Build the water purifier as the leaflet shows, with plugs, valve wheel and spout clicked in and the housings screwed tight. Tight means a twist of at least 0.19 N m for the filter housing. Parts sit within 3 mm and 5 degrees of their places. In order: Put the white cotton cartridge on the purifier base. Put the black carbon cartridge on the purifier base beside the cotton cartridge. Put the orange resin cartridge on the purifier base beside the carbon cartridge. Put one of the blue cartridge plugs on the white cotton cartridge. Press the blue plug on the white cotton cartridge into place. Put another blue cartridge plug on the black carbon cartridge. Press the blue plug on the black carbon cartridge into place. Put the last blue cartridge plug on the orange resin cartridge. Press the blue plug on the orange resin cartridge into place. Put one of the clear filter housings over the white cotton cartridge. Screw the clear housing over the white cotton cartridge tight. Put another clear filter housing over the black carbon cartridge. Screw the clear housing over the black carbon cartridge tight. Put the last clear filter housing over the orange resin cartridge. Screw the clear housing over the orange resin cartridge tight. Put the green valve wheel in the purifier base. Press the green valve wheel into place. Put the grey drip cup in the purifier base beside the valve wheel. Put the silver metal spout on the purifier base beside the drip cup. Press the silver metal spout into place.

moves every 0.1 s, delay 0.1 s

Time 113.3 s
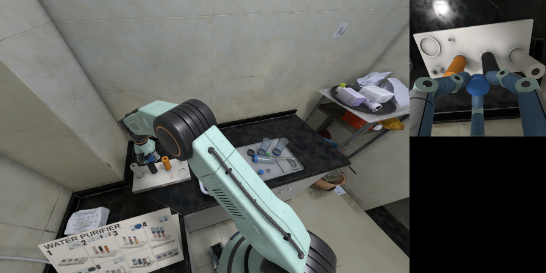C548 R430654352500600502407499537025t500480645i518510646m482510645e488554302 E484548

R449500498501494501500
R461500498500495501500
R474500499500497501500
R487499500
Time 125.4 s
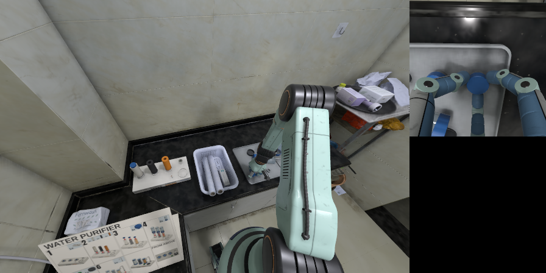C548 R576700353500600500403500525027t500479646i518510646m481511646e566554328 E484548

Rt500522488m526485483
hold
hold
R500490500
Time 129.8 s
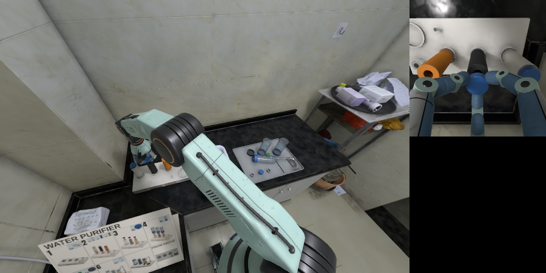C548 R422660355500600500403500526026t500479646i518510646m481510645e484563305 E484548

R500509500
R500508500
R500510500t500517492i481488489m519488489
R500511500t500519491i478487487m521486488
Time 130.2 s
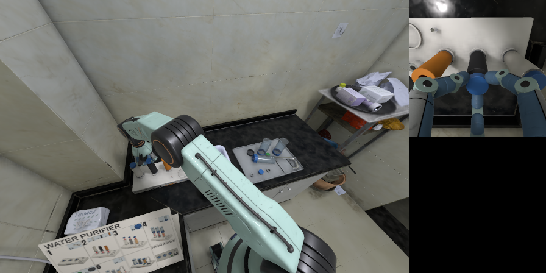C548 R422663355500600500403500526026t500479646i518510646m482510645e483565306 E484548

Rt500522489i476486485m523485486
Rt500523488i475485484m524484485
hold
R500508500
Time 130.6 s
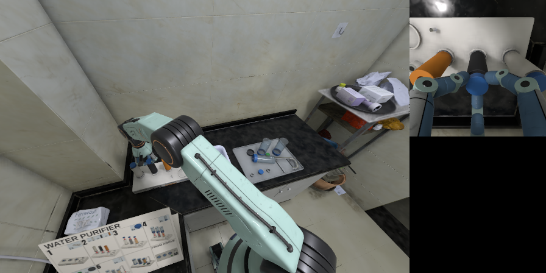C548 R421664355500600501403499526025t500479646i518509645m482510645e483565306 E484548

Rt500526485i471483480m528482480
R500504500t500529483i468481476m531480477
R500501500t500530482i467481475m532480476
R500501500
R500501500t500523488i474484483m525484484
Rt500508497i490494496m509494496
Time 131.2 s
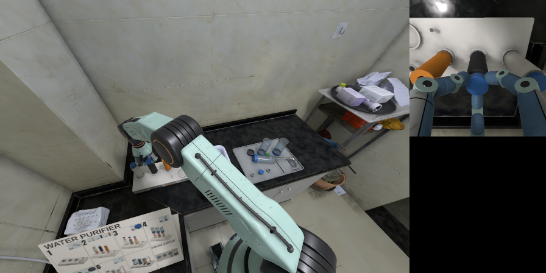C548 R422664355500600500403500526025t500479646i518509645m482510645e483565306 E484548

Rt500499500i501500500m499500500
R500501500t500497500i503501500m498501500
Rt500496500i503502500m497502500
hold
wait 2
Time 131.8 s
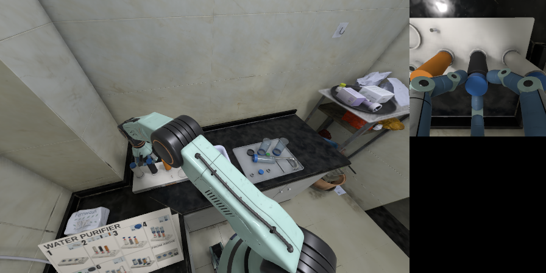C548 R422664355500600500403500526033t500474646i521511646m479512645e483565306 E484548

R500499500t500499500i502501500
R500494500t500498500i503502500m498501500
R500489500i503502501m498502501
R500487500
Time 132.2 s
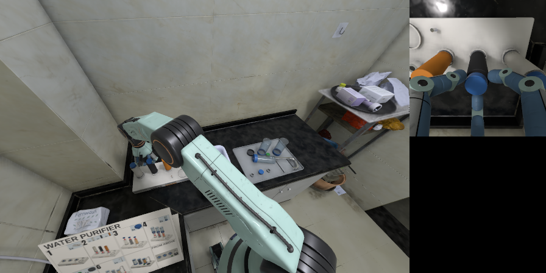C548 R422663355500600500403500526036t500473646i523512646m478512645e484564305 E484548

R500488500
R500493500
Rm499500500
hold
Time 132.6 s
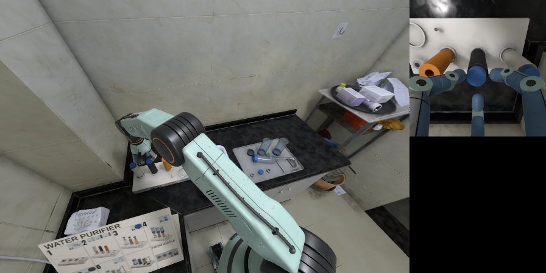C548 R422658355500600500403500526040t500472646i525514647m476514646e484562305 E484548

Rt500511500i489494500m510494500
Rm510494500
Rt500511500i489494499m510494500
Rt500502499i495498498m504498498
Rt500512495i484491491m515491492
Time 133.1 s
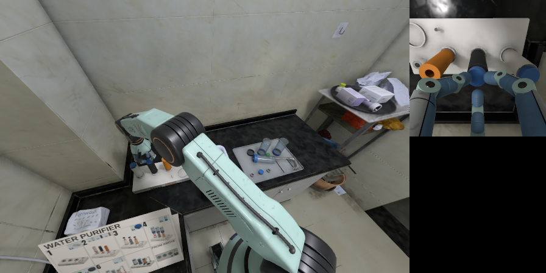C548 R422659355500600500403500526019t500483646i515508647m484509647e484562305 E484548

Rt500504500i497498500m504498500
Rt500501502m500500502
Rt500496502i504503503m496502503
Rt500511494i486492491m514492491
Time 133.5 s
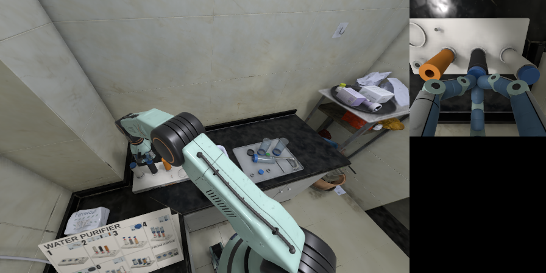C548 R422659355500600500403500526005t500488645i509505645m491505645e484562305 E484548

Rt500501500i501501500m500501500
Rt500508497i491495495m510495495
Rt500508496i489494493m511494493
R500502500i489494493m511494493
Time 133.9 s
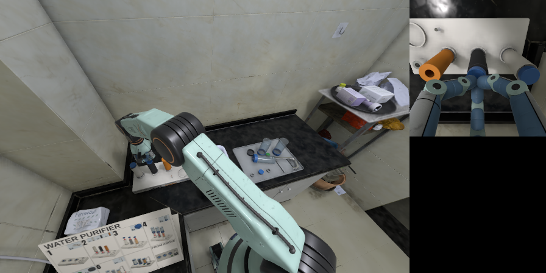C548 R422659355500600500403500526001t500491645i507504644m493504644e484562305 E484548

R500506500t500496502i505503503m496503503
R500508500
R500509500m496503503
R500511500t500498501
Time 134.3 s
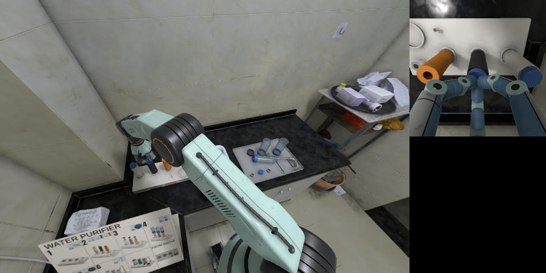C548 R422660355500600500403500526002t500490645i507504644m493504644e484563305 E484548

R500514500i504502503m495502503
R500517500i505503503m494502503
R500517500t500496502i505502503m494502503
R500519500i503501502m496501502
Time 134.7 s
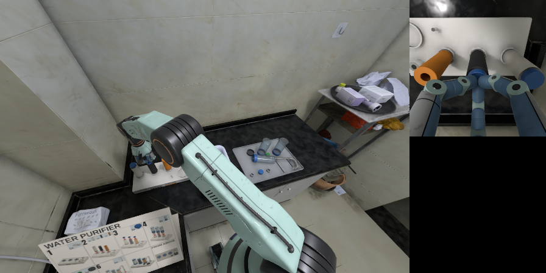C548 R421662355499600501403499526003t500490645i508505645m493505645e483564306 E484548

Rt500502500i496497499m503497499
Rt500507497i490494494m510493494
Rt500513493i482489488m517489488
Rt500513493i483490487m518489487
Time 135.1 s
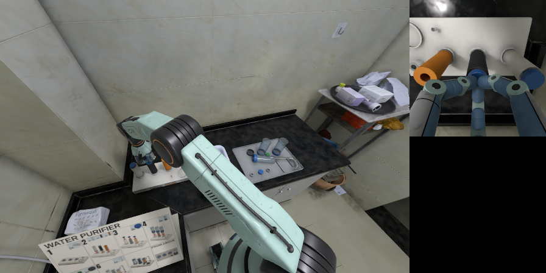C548 R421662356499600501403499526000t500491644i506504644m494504644e483565306 E484548

R500511500t500513493i482490487m518489487
R500501500t500515492i479488484m521488484
R509489501t500512494i482490487m518490487
R524478501t500498499i497498496m503498496
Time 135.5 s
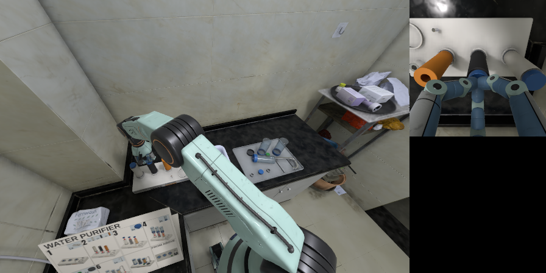C548 R422662355500600500403500526000t500493642i506503643m495503643e483564306 E484548

R542478501t500483503i514508503m486508503
R556489501t500478504i520512504m479512504
R562497501m481511504
R563500501t500490501i511507502
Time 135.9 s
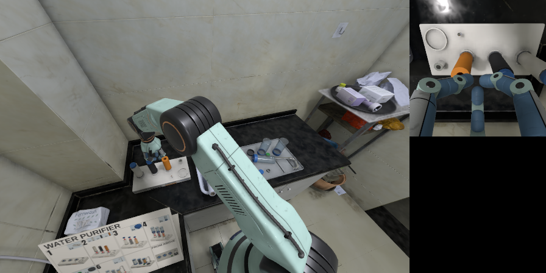C548 R435655355500600501403499526010t500485644i511505643m490506644e494549305 E484548

R563500501
R563500501
R563500501
R563500501
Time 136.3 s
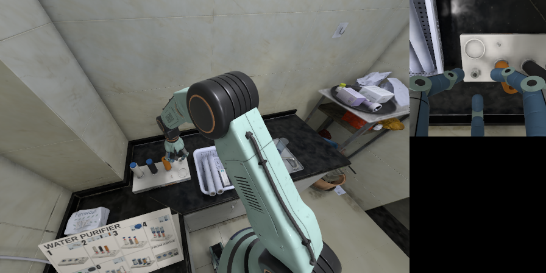C548 R466655356499600500403499526043t500470646i525514647m474515647e509537304 E484548

R563500501
R563500501
R563501501
R564503501
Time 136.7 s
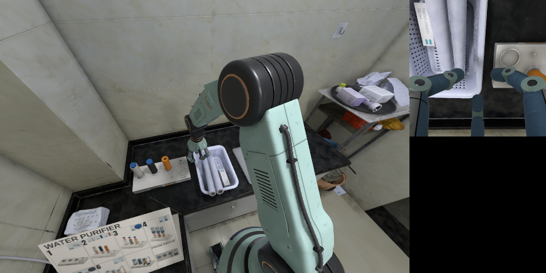C548 R494655356499600500403499526043t500470646i526515647m474515647e522529303 E484548

R563506501
R562509501
R562513501
R561515502
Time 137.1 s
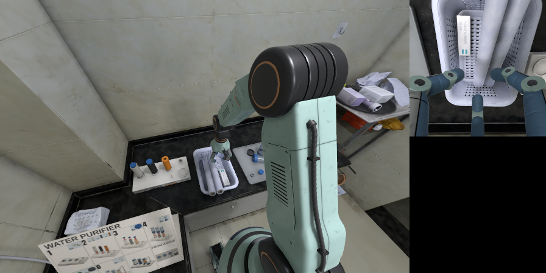C548 R519657356499600500403499526044t500470646i526515647m474515647e535527304 E484548

R560519502
R558522501
R558526501
R557528501
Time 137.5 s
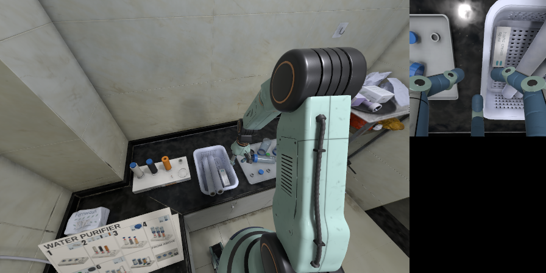C548 R548665356500600500403499526044t500470646i526515647m474515647e547530309 E484548

R555529501
R555531502
R553531502
R549531501
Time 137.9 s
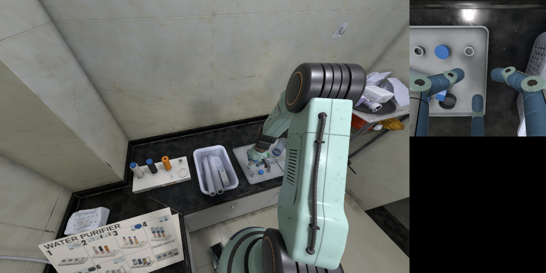C548 R573678357500600500403500526044t500470646i526515647m474515647e561539318 E484548

R537529501
R522526501
R508517500
R502508500
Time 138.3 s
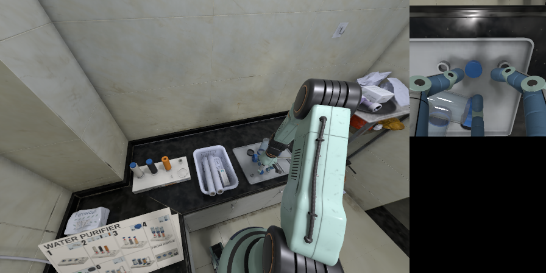C548 R590691357500600500403500526044t500470646i526515647m474515647e572550323 E484548

R500501500500500500500
R500500500
hold
R500504500
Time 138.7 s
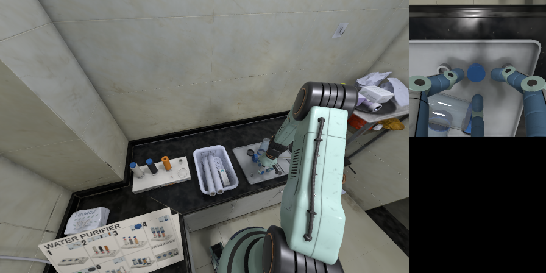C548 R590693357500600500403500526044t500470646i526515647m474515647e573551324 E484548

R502510499
R502515499
R501517500
R500513500
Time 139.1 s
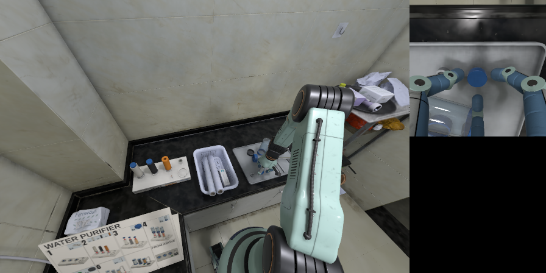C548 R591696356500600500403500526044t500470646i526515647m474515647e574554326 E484548

R500506500
hold
hold
Rt500511500i490494500m510494500
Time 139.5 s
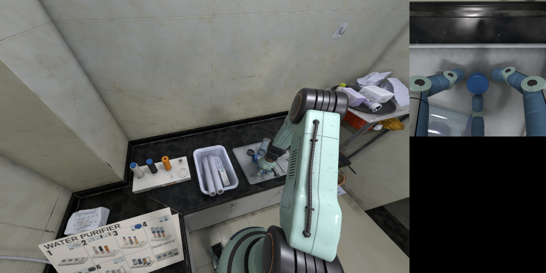C548 R591700357500600500403500526044t500470646i526515647m474515647e575557327 E484548

hold
Rt500504500i498499499m502499499
Rt500506498i491495496m509495496
Rt500514493i481489489m519489489
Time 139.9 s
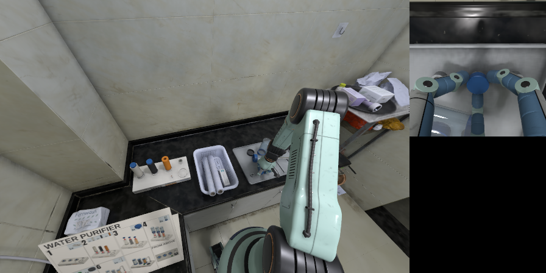C548 R591700357500600500403500526030t500477647i520511647m480512647e575557327 E484548

Rt500522488i472484482m528484482
Rt500522488
Rm527485483
hold
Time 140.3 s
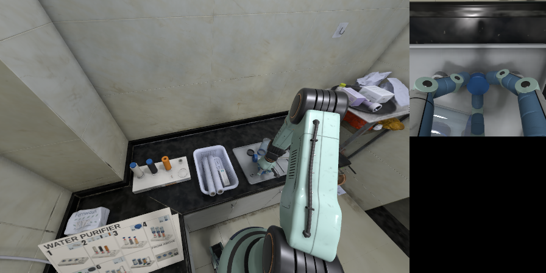C548 R591700357500600500403500526025t500480645i518510646m482510645e575557327 E484548

hold
R499490500
R497478500
R485469500
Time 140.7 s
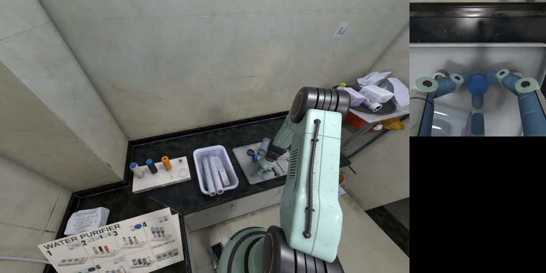C548 R591697356500600500403500526025t500480645i518510646m482510645e574556327 E484548

R471464500
R460463501
R453464501
R451465501
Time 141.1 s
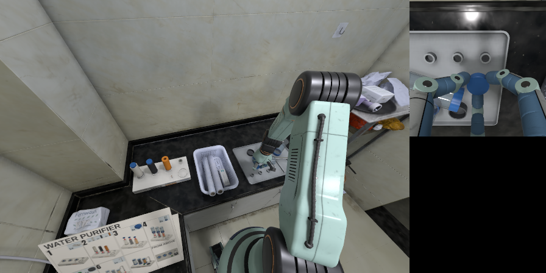C548 R580683357500600500403500526025t500480645i518510646m482510645e565543321 E484548

R451466501
R450467501
R448470501
R446474502
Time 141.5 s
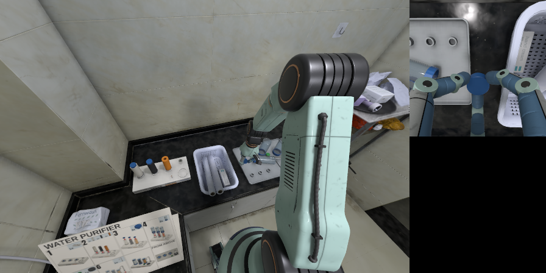C548 R555667357501600500403500526025t500480645i518510646m482510645e551532312 E484548

R445477502
R444481501
R442485501
R441489501
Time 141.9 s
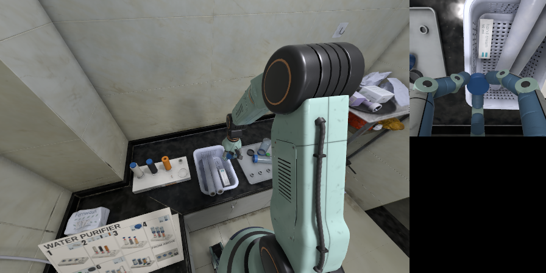C548 R530657358501600500403500526025t500480645i518510646m482510645e540527305 E484548

R440492502
R440496502
R439499501
R440500501
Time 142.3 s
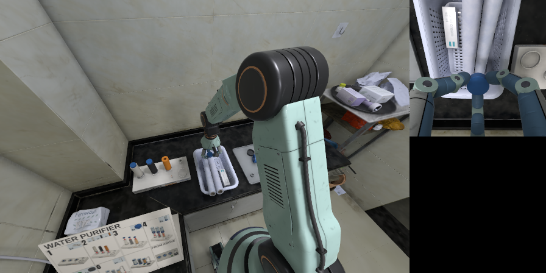C548 R504654359500600500403500526025t500480645i518510646m482510645e528528304 E484548

R441500501
R440500502
R440501502
R439501501
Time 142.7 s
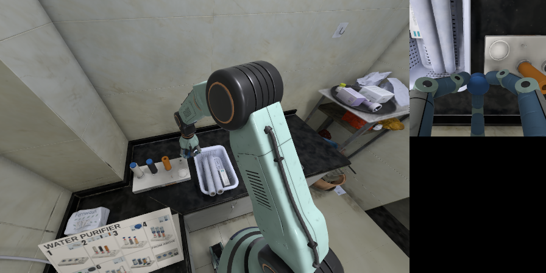C548 R477654359500600500403500526025t500480645i518510646m482510645e516534305 E484548

R440500501
R443500501
R449500501
R461500501
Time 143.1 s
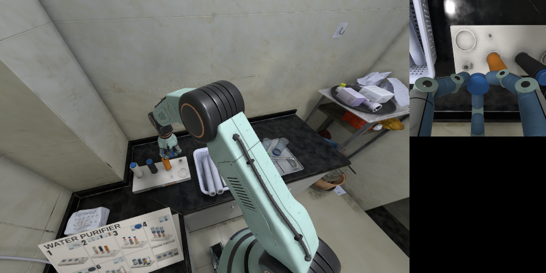C548 R452654360500600500403500526025t500480645i518510646m482510645e503543306 E484548

R474501501
R488500501
R496500500
hold
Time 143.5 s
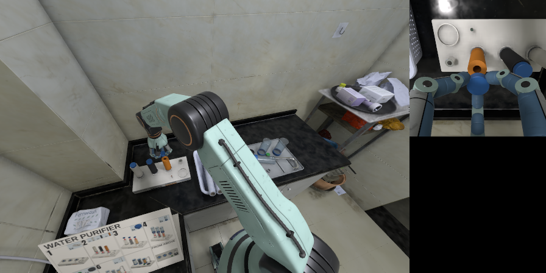C548 R442654360500600500403500526025t500480645i518510646m482510645e496550307 E484548

hold
R501507501
R502514501
R502516501
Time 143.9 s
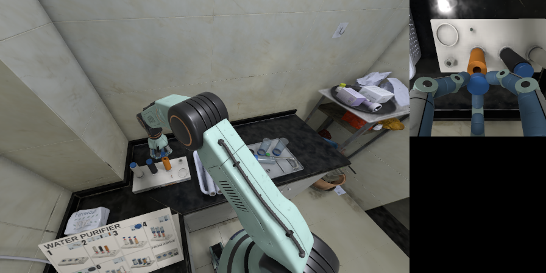C548 R442656360500600500403500526025t500480645i518510646m482510645e496550307 E484548

R501514500
R500512500
R500510500
R501509500
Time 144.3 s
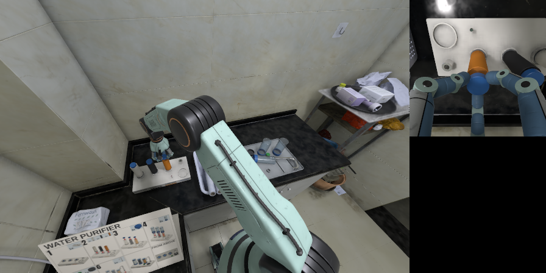C548 R443662361500600500403500526025t500480645i518510646m482510645e495553308 E484548

R501508500
R500509500
R500510500500500499500
hold
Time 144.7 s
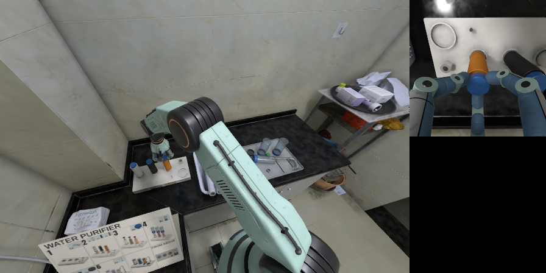C548 R442664361499600500403499526025t500480645i518510645m482510645e494554309 E484548

hold
R501507500
hold
Rt500524487i470482479m530483480
R500504500t500527484i466480474m533481475
R500501500m534481475
R500500500m534481474
